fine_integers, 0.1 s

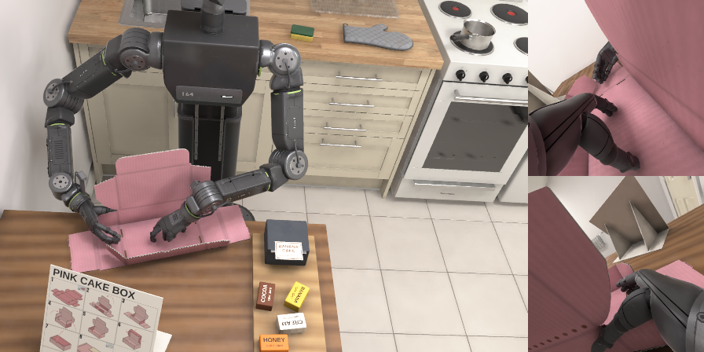R 420 -237 875, -3 97 -26, 100 1 -8, 81, tips 11 -12 102, 18 89 104, 3 89 105, -11 90 102, -24 88 85. L 421 -96 835, -11 -8 -99, -37 93 -3, 77, tips 14 4 104, 20 -86 105, 5 -86 105, -8 -34 56, -18 -32 50. Base. Camera 1424 27 2148, -69 9 -72, 2 99 10
42020,-23712,87513,-14164,-13527,-10026,8060,1140,-1207,10221,1781,8908,10424,315,8917,10537,-1077,9042,10228,-2381,8823,8543,42113,-9627,83476,5661,-29614,846,7687,1427,358,10393,1990,-8594,10506,521,-8584,10541,-800,-3373,5557,-1812,-3242,5025,0,0,0

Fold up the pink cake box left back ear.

42052,-23599,87311,-14122,-13538,-10052,8060,706,-1267,10169,1774,8897,10496,364,8949,10524,-1078,9040,10231,-2374,8831,8536,42028,-9442,82602,5706,-29512,471,7352,1374,323,10396,1988,-8531,10459,405,-8087,10717,-801,-3376,5566,-1800,-3242,5031,5,-11,-1
